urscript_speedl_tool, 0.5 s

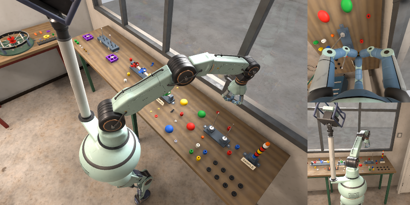R 451 781 673, 1 100 0, 100 -1 -1, 7, tips 0 -12 132, 9 5 132, -11 6 132. Base. Camera 1021, 0 76 64, 100 0 0

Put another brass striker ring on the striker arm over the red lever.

speedl(in_tool([0.000, 0.000, 0.000, 0.00, 0.00, 0.00]), a=5)
rq_move(255)
set_thumb([0.000, 0.000, 0.000])
set_index([0.000, 0.000, 0.000])
set_middle([0.000, 0.000, 0.000])
set_base([0.004, 0.175, 0.000])
